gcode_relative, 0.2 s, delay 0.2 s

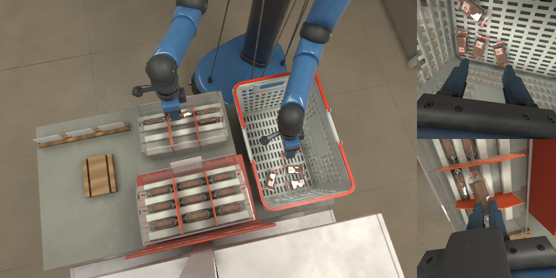R 595 -52 336, 13 13 -98, 76 63 18, 13. L 472 333 193, 6 27 -96, -80 -56 -21, 56. Base. Camera 828 198 1210, -23 -13 -96, -48 88 0

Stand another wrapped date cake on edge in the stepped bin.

T1 G91 G1 X0.4 Y-0.2 Z-0.5 A0.0 B0.0 C0.0 S12.3
T2 G91 G1 X-2.6 Y7.0 Z-15.0 A-1.4 B1.8 C7.5 S56.2
